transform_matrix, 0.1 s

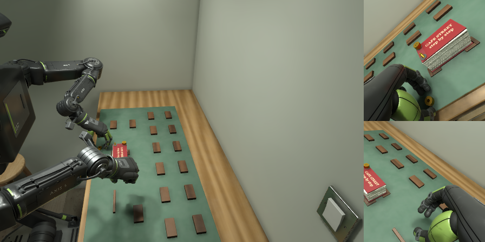R 440 -223 948, -15 31 -94, 90 43 0, 26, tips 15 26 124, 24 67 125, 6 68 125, -10 40 66, -21 39 59. L 341 87 852, 0 1 -100, -100 0 0, 30, tips 15 -24 125, 24 -69 125, 6 -69 125, -10 -40 67, -21 -39 60. Base. Camera 482 -882 1587, 19 82 -53, 98 -19 6
right matrix: -0.402 0.904 -0.148 0.440 0.847 0.428 0.314 -0.223 0.347 0.001 -0.938 0.948; gripper: 0.026; thumb: 0.015 0.026 0.124; index: 0.024 0.067 0.125; middle: 0.006 0.068 0.125; ring: -0.010 0.040 0.066; little: -0.021 0.039 0.059
left matrix: 0.003 -1.000 -0.002 0.341 -1.000 -0.003 0.007 0.087 -0.007 0.002 -1.000 0.852; gripper: 0.030; thumb: 0.015 -0.024 0.125; index: 0.024 -0.069 0.125; middle: 0.006 -0.069 0.125; ring: -0.010 -0.040 0.067; little: -0.021 -0.039 0.060
base: 0.000 0.000 0.000

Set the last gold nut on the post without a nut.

right matrix: -0.402 0.904 -0.147 0.440 0.847 0.428 0.315 -0.222 0.348 0.002 -0.938 0.949; gripper: 0.027; thumb: 0.015 0.027 0.125; little: -0.021 0.040 0.059
left matrix: 0.003 -1.000 0.000 0.341 -1.000 -0.003 0.005 0.087 -0.005 0.000 -1.000 0.848; index: 0.024 -0.069 0.126; ring: -0.010 -0.041 0.066
